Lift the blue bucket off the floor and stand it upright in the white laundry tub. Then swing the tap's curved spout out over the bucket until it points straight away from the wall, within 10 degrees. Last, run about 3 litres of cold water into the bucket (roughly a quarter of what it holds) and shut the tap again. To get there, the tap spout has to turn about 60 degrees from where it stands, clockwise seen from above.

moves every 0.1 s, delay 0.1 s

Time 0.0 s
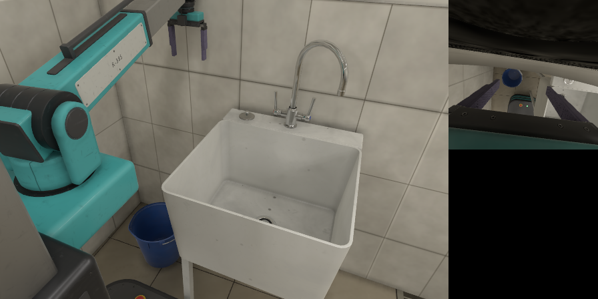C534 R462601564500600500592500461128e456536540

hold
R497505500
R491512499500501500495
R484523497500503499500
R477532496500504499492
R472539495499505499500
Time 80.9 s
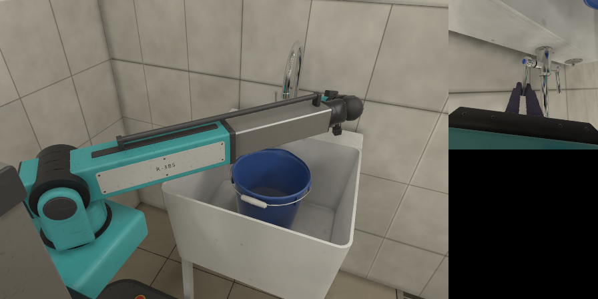C534 R583628520485535593401488488013e571604445

hold
R500500500500500501527
hold
hold
hold
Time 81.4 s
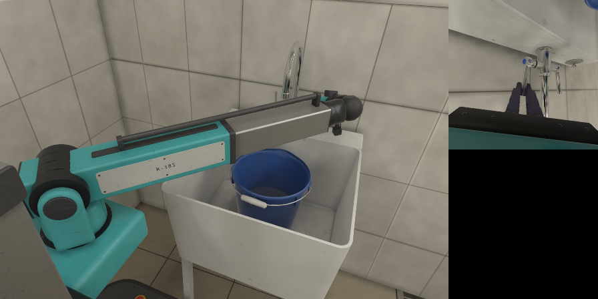C534 R583628520485535593401489488027e571604445

hold
hold
R500499499500500501504
R502497494500500503500
R504493486500500502507
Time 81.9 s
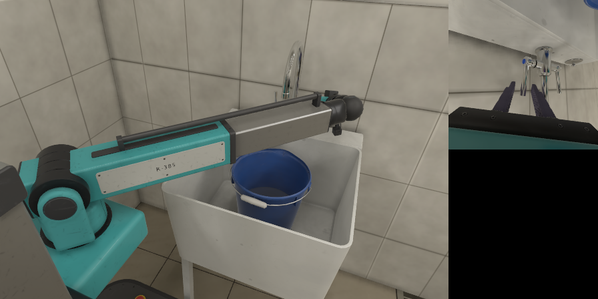C534 R583628519485534593401488488044e571604445

R507489473501500500500
R508487462501500498507
R511485456
R514484454501499499505
R517485454
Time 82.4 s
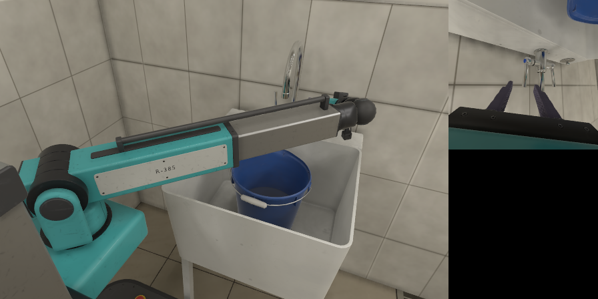C534 R587621502485533593401488488063e575599427

R520487455500500500505
R520487457
R518488462
R515490470
R510494480
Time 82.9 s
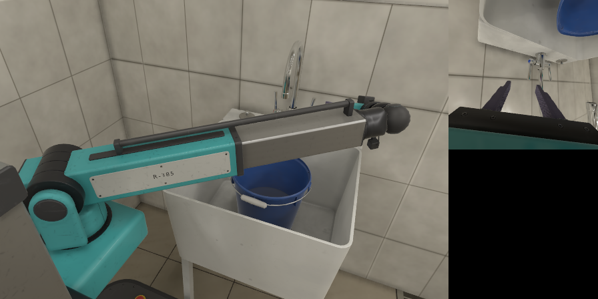C534 R596615482485533593401488488068e583594412

R505497490
R502499497500500500503
R500500500
hold
hold
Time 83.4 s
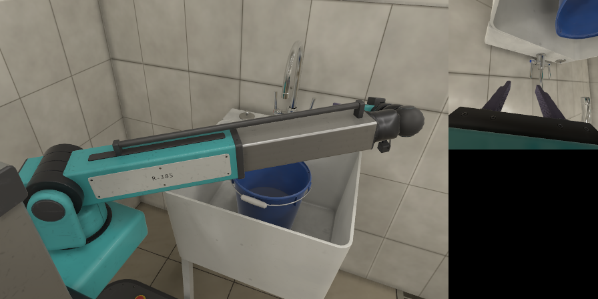C534 R599613476485533593401488488070e585593407

hold
hold
hold
hold
hold
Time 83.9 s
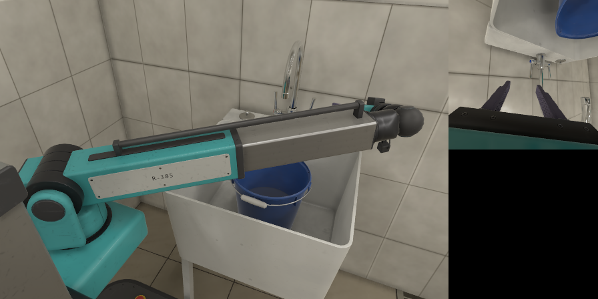C534 R599613476485533593401488488071e585593407

hold
hold
hold
hold
hold
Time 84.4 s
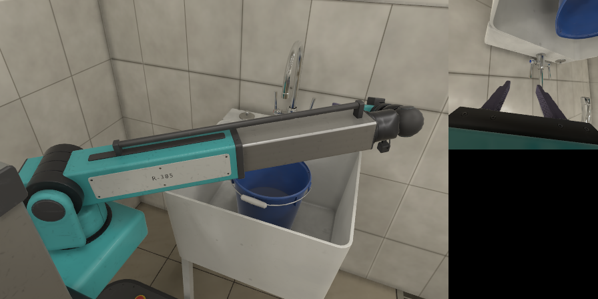C534 R599613476485533593401488488071e585593407

hold
hold
hold
hold
hold
